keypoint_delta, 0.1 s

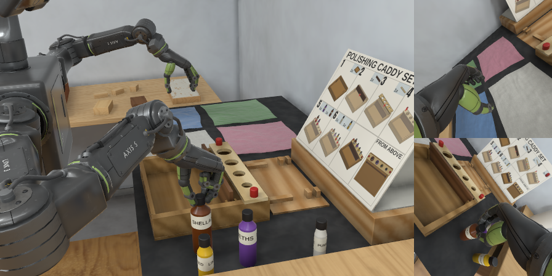R -35 448 760, -1 100 0, 81 0 59, 13, tips 15 32 124, 24 61 125, 6 60 125, -10 42 56, -22 41 51. L -106 401 1404, 0 100 0, -98 0 -21, 65, tips 15 -7 124, 21 -87 125, 4 -87 125, -13 -87 122, -28 -90 109. Base. Camera 591, -2 39 92, 100 5 0

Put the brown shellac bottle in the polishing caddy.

R500482500512500509490500493t502520493i498488496m500492497r499502499l500501500 L500500500504500501496500499t500500500i500500500m500500500r500500500l500500500 B500500500
